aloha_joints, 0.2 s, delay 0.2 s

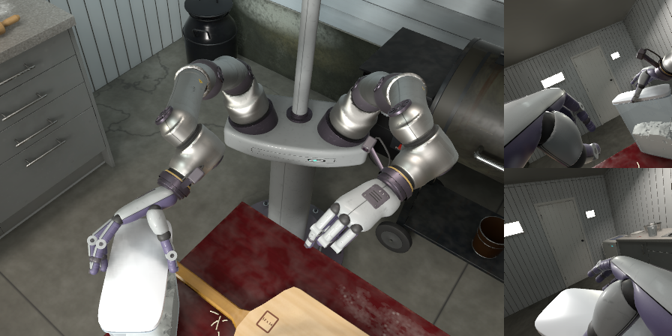R joints -12 51 30 112 -49 -71, 813 -221 1156, 80 16 -57, 31 -94 17, 106, tips 12 -14 134, 29 122 133, 5 123 133, -17 109 133. L joints -13 47 24 24 55 -31, 724 93 1194, 31 -48 -82, -73 44 -53, 3, tips 16 -33 137, 24 -69 138, 6 -36 99, -11 -31 88. Camera 1195 55 1902, -65 -12 -75, -18 98 1
[-0.219, 0.828, 0.423, 0.411, 0.968, -0.540, 0.03, 0.016, -0.033, 0.137, 0.024, -0.069, 0.138, 0.006, -0.036, 0.099, -0.011, -0.031, 0.088, -0.215, 0.884, 0.531, 1.963, -0.853, -1.234, 1.00, 0.012, -0.014, 0.134, 0.029, 0.122, 0.133, 0.005, 0.123, 0.133, -0.017, 0.109, 0.133]

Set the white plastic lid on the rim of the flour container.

[-0.218, 0.827, 0.423, 0.412, 0.968, -0.540, 0.03, 0.017, -0.033, 0.137, 0.024, -0.069, 0.138, 0.005, -0.037, 0.098, -0.011, -0.031, 0.088, -0.216, 0.885, 0.531, 1.964, -0.854, -1.234, 1.00, 0.012, -0.014, 0.134, 0.030, 0.122, 0.133, 0.005, 0.123, 0.133, -0.017, 0.106, 0.133]
